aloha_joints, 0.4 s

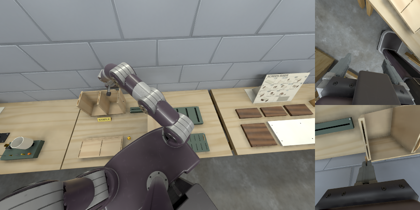R joints -16 67 -7 69 -22 39 61, 637 -74 1054, 29 -16 -94, 48 88 0, 2. L joints 81 8 37 117 0 18 -81, 105 463 1079, 0 0 -100, 1 -100 0, 94. Torso joints 879. Base. Head -34 60. Camera -3 -35 1738, 41 -28 -87, -57 -82 0
[1.416, 0.133, 0.645, 2.040, 0.008, 0.322, -1.417, 1.00, -0.284, 1.175, -0.115, 1.202, -0.383, 0.674, 1.064, 0.03, 0.879, 0.000, 0.000, 0.000, -0.601, 1.050]

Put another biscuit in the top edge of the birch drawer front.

[1.416, 0.134, 0.645, 2.040, 0.007, 0.322, -1.416, 1.00, -0.285, 1.207, -0.101, 1.186, -0.400, 0.641, 1.085, 0.01, 0.879, 0.000, 0.000, 0.000, -0.601, 1.049]
